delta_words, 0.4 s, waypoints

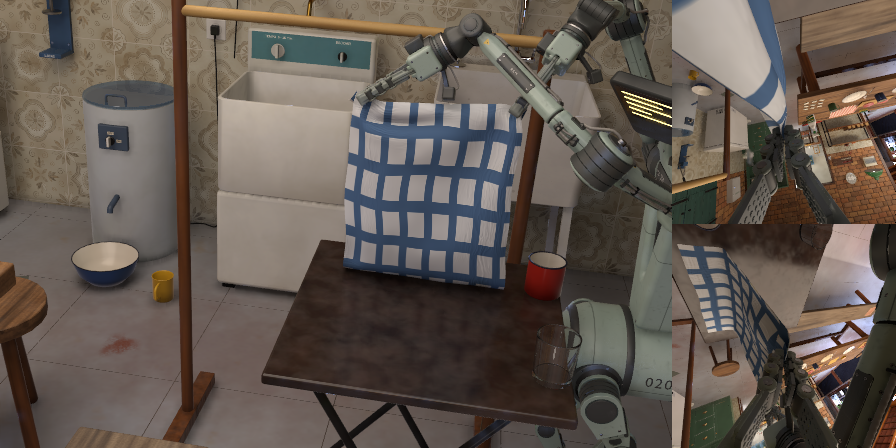R 379 461 1571, -58 73 -35, -14 -52 -84, 3. L 86 463 1613, -79 60 13, -16 0 -99, 3. Camera 1664, 2 42 91, 100 -6 0

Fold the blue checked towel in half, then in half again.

R left 8 down 39 near 47 tipnear 4 open 3 L left 9 down 39 near 47 tipright 2 open 2
